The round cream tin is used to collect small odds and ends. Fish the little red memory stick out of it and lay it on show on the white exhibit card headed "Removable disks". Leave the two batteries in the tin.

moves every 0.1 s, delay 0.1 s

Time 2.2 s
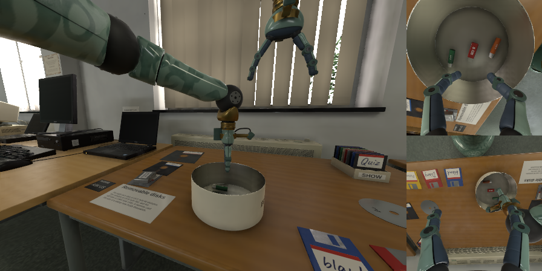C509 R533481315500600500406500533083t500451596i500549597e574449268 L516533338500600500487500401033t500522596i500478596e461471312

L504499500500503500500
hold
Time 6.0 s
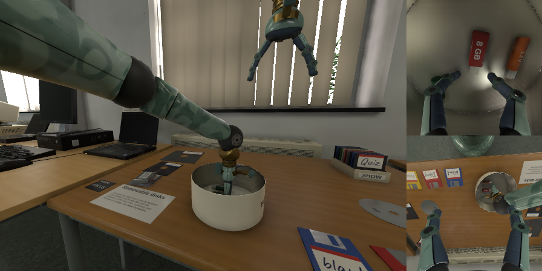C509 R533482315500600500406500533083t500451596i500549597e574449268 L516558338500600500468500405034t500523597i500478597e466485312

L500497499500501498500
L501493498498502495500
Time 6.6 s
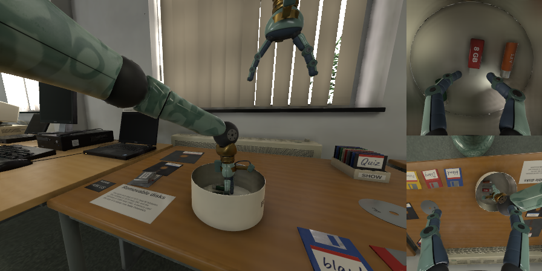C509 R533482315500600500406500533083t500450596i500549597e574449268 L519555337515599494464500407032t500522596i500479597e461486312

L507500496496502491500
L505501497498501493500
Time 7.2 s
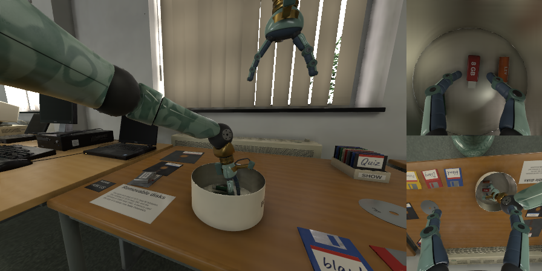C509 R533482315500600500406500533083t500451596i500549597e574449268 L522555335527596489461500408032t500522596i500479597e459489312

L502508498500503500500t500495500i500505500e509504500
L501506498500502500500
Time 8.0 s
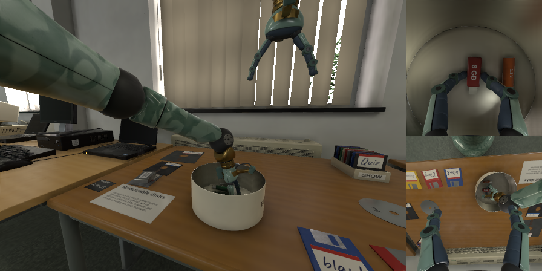C509 R533481315500600500406500533083t500451596i500549597e574449268 L522558335527596488458500409016t500513597i500486597e461490311

L500495499t500491496i500515494
L499490498t500485492i500523487
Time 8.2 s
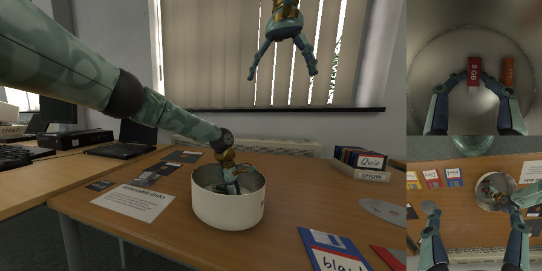C509 R533481315500600500406500533083t500451596i500549597e574449268 L523557335527596488458500409014t500513597i500487597e461490312

L499482498t500483491i500524486
L498474499t500483492
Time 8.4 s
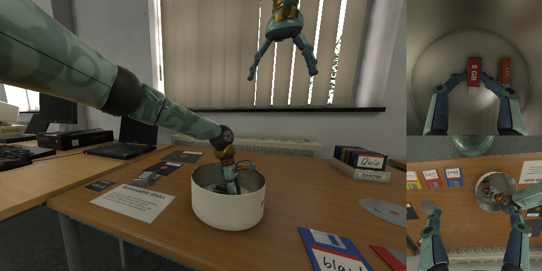C509 R533481315500600500406500533083t500451596i500549597e574449268 L522554335527596488458500409013t500512596i500488596e460488312

L496466499i500524487
L493462500
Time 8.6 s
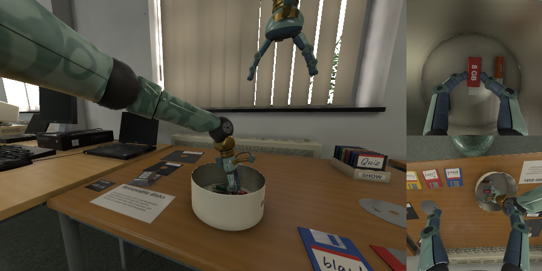C509 R533481315500600500406500533083t500450596i500549597e574449268 L521546335527596488458500409012t500511596i500488596e457484312

L489465500
L487471500e486484498
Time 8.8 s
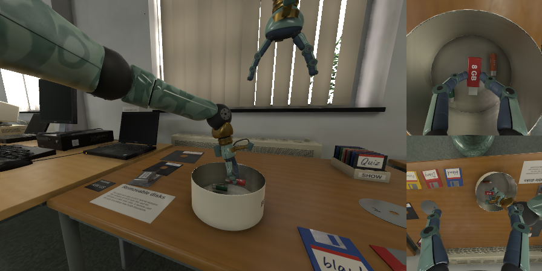C509 R533481315500600500406500533083t500451596i500549597e574449268 L519539335527596488458500409012t500511596i500488596e454480312

L488480500e489488498
L490489500
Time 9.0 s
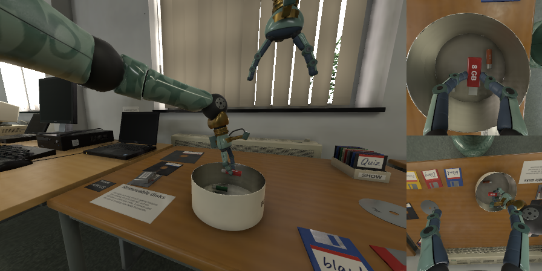C509 R533481315500600500406500533083t500451596i500549597e574449268 L516534336527596488458500409012t500511596i500488596e451477311

L494495500
hold
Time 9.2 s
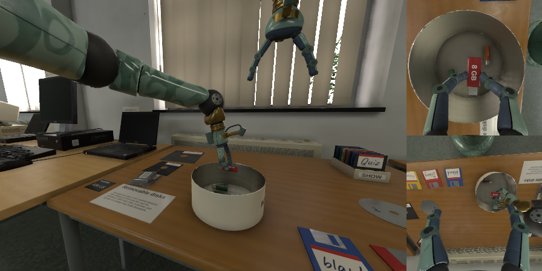C509 R533481315500600500406500533083t500451596i500549597e574449268 L515533336527596488458500409012t500511596i500488596e450476311

L500499498
hold
L499499499
L492498500
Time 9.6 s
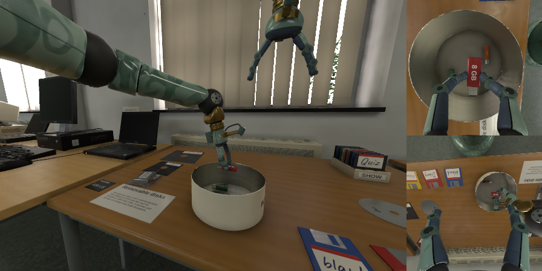C509 R533481315500600500406500533083t500451596i500549597e574449268 L515533336527596488458500409012t500511596i500488596e449476311

L482497500
L470496501
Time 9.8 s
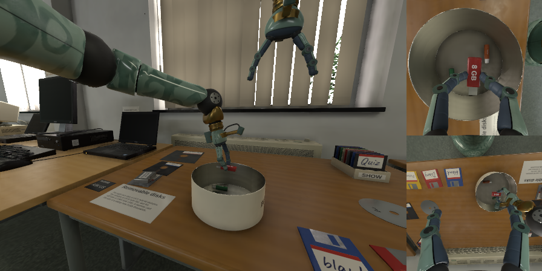C509 R533481315500600500406500533083t500450596i500549597e574449268 L512533336527596488458500409012t500511596i500488596e446476310

L460495502
L452494502e466497488
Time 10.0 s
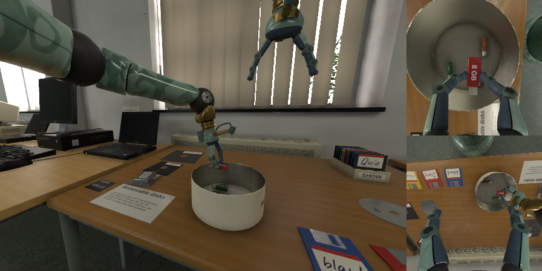C509 R533481315500600500406500533083t500451596i500549597e574449268 L505532337527596488458500409012t500511596i500488596e439476308

L447495503
L446497503
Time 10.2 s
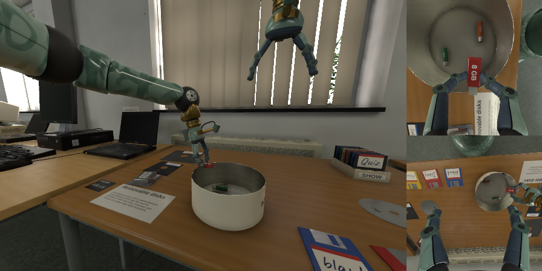C509 R533481315500600500406500533083t500450596i500549597e574449268 L494531337527596488458500409012t500511596i500488596e430475304

L446499503
L446502503
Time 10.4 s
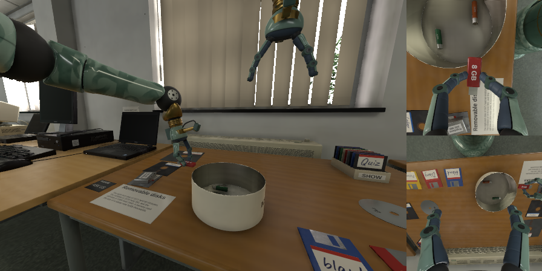C509 R533482315500600500406500533083t500450596i500549597e574449268 L481531338527596488458500409012t500511596i500488596e422477300

L447508503
L450516503
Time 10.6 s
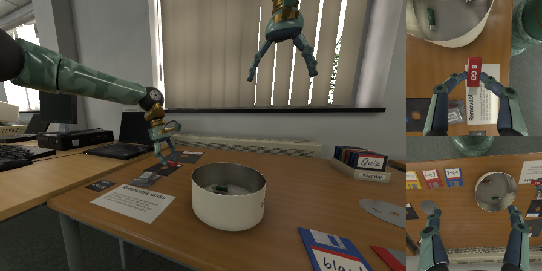C509 R533482315500600500406500533083t500451596i500549597e574449268 L469532339527596488458500409012t500511596i500488596e417478295

L455525502e488507489
L466534501e496508496
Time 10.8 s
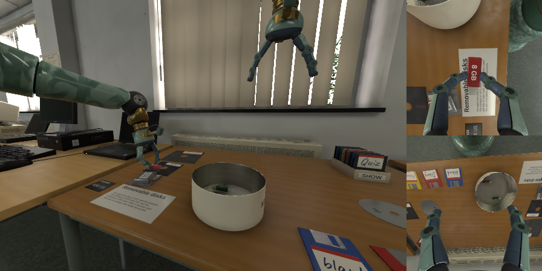C509 R534481311500600500406500534083t500450596i500549597e575448263 L460536336527596487457500410012t500511596i500488596e414479289

L477539501
L488537500
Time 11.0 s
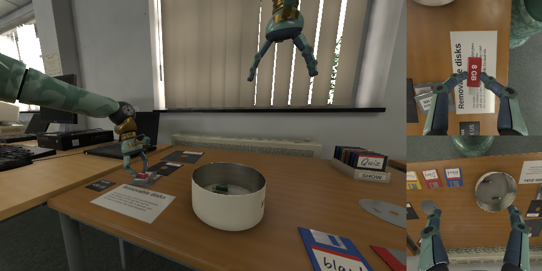C509 R534481311500600500406500534083t500450596i500549597e575448263 L453544337527596487457500410012t500511596i500488596e414482289

L495531499
L498522499
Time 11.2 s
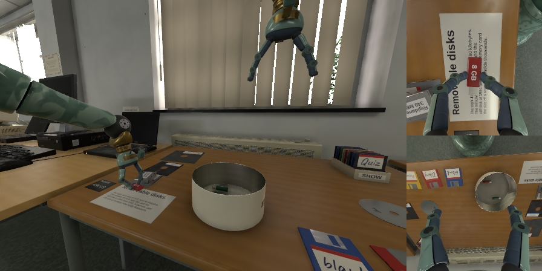C509 R534481311500600500406500534083t500450596i500549597e575448263 L450552337527596487457500410012t500511596i500488596e416484290

L500513499
L501506499
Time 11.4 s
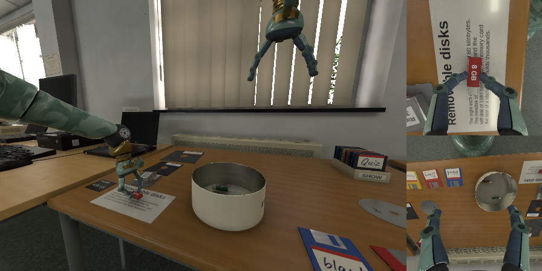C509 R533482315500600500406500533083t500451596i500549597e574449268 L449557340527596488458500409012t500511596i500488596e416486294

L501503499
hold
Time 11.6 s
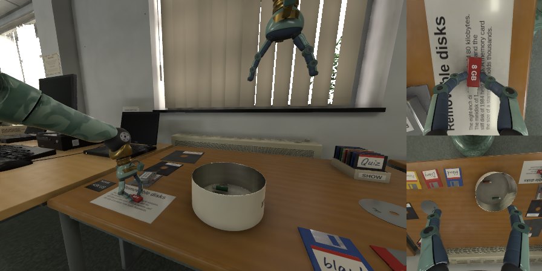C509 R533482315500600500406500533083t500450596i500549597e574449268 L449559340527596488458500409012t500511596i500488596e416487294

hold
hold
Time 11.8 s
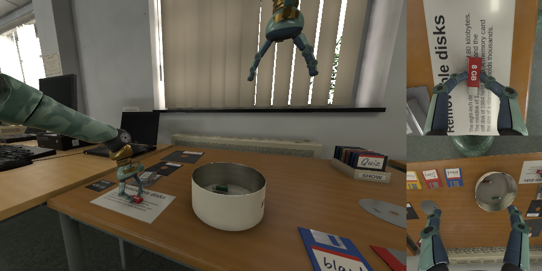C509 R533482315500600500406500533083t500450596i500549597e574449268 L449559341527596488458500409012t500511596i500488596e416487294

hold
hold
L501498498
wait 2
L501499499t500487494i500519491
L501498499t500496499i500507498
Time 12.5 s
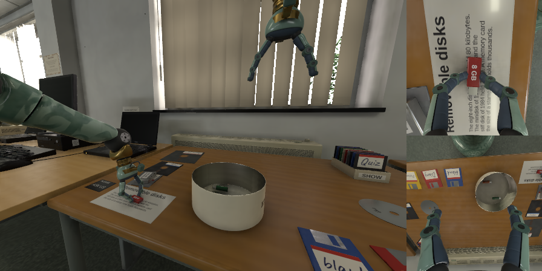C509 R534481311500600500406500534083t500451596i500549597e575448263 L450558337527596487457500410013t500512596i500488597e417486291

Lt500501500i500499500
Lt500503500i500497500
Lt500505500i500495500
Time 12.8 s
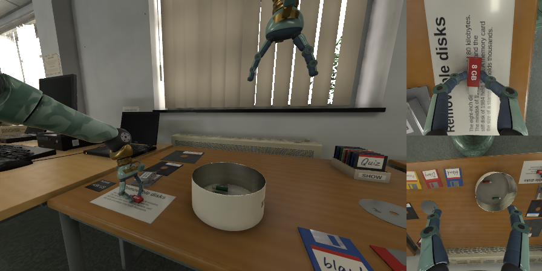C509 R533482315500600500406500533083t500451596i500549597e574449268 L449559340527596488458500409016t500513597i500487597e416487294

Lt500506500i500494500
Li500496500
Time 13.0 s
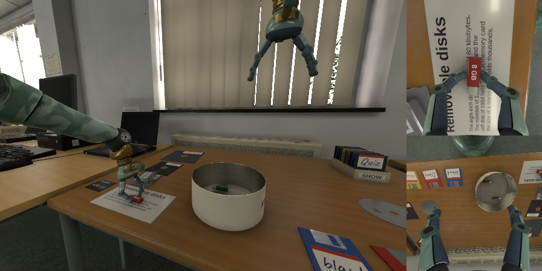C509 R534481311500600500406500534083t500450596i500549597e575448263 L450558337527596487457500410021t500516596i500484597e417486291

hold
L501498499t500505500i500495500
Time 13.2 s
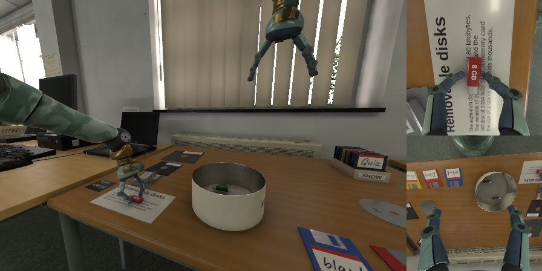C509 R533482315500600500406500533083t500451596i500549597e574449268 L449559340527596488458500409027t500519597i500481597e416487294

L501492499t500516500i500484500
L500484498t500518500i500482500
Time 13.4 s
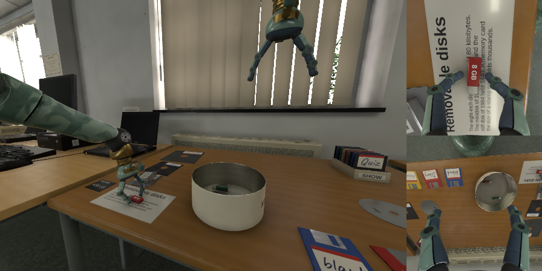C509 R533482315500600500406500533083t500451596i500549597e574449268 L449558341527596488458500409031t500521597i500479597e416486294

L500472497
L501461496
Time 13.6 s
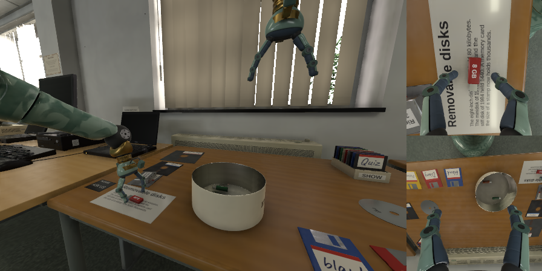C509 R533482315500600500406500533083t500451596i500549597e574449268 L449554340527596488458500409056t500534597i500467597e414484292

L501456494
L502458492e491486491
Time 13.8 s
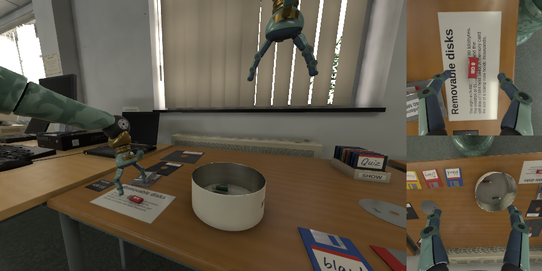C509 R533482315500600500406500533083t500451596i500549597e574449268 L449545340527596488458500409063t500538597i500463597e411482290

L502468492
L501479493
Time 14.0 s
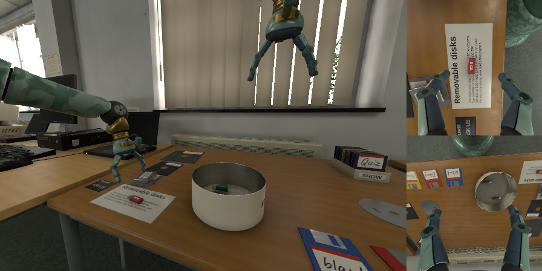C509 R534481311500600500406500534083t500451596i500549597e575448263 L451536335527596488457500410064t500538597i500463597e410478285

L500489495
hold
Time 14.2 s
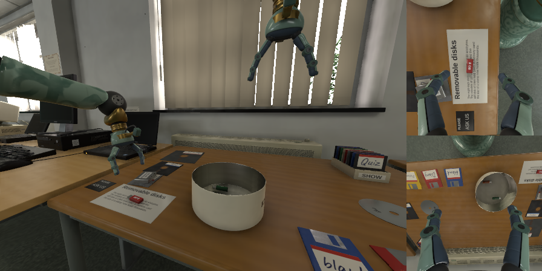C509 R534481311500600500406500534083t500451596i500549597e575448263 L451532334526596488457500410064t500538597i500463597e409478284

hold
hold
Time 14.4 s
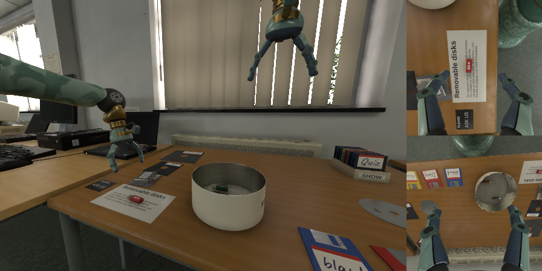C509 R534481311500600500406500534083t500450596i500549597e575448263 L451532333527596487457500410064t500538597i500463597e409478284

hold
hold
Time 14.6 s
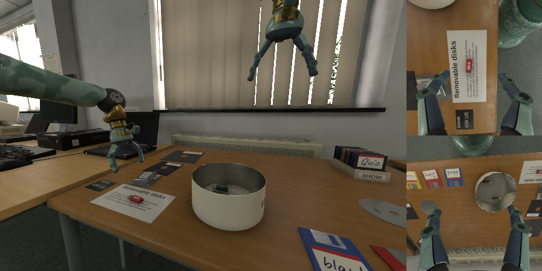C509 R534481311500600500406500534083t500451596i500549597e575448263 L451532333527596487457500410064t500538597i500463597e409478284

hold
hold
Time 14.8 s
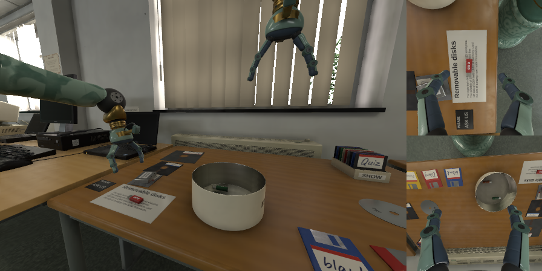C509 R534481311500600500406500534083t500450596i500549597e575448263 L451532333527596487457500410064t500538597i500463597e409478284

hold
hold
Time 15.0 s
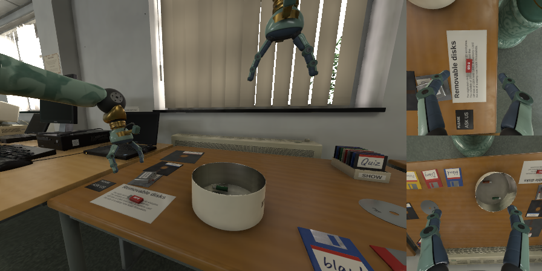C509 R534481311500600500406500534083t500450596i500549597e575448263 L451532333527596487457500410064t500538597i500463597e409478284

done
